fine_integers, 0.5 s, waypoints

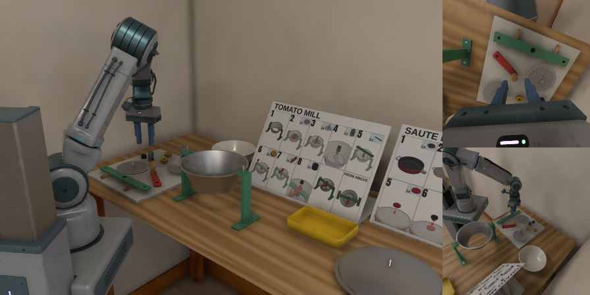R 496 -78 146, -1 -1 -100, 21 98 -1, 36. Camera -849 -505 656, 93 11 -36, 12 -99 0
49608,-7804,14628,-3326,-31117,119,3567

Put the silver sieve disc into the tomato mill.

57098,-217,6203,-4358,-31057,83,3567
